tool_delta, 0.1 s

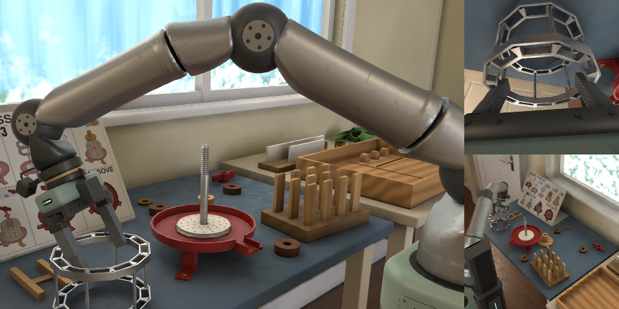R -195 333 695, 45 88 -15, 31 1 95, 97. Base. Camera 434, 1 23 97, 100 -3 0

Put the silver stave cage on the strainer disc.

R495500490500500500513 B500500500
